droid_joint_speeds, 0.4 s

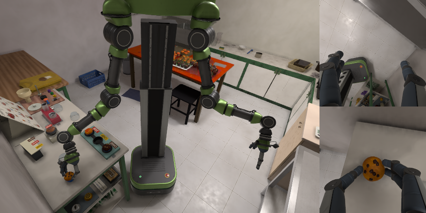R joints 55 9 61 51 -75 35, 446 -541 45, 44 -23 -87, -46 -89 0, 43, tips 0 -30 145, 12 29 146, -12 31 146. L joints 54 15 79 39 -79 107, 440 592 168, 3 2 -100, 96 -28 2, 126, tips 0 75 145, 12 -74 147, -12 -74 147. Torso joints 833. Base. Camera 993 -86 1022, -77 9 -63, 7 100 5

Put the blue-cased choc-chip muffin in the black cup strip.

[0.01, -0.13, 0.34, -0.03, -0.07, 0.22, 0.67, 0.000, 0.000, 0.000, 0.000, 0.000, 0.000, 0.000, 0.000, 0.000, 0.00, 0.00, 0.00, 0.00, 0.00, 0.00, 0.00, 0.000, 0.000, 0.000, 0.000, 0.000, 0.000, 0.000, 0.000, 0.000, 0.000, 0.000, 0.000, 0.000]
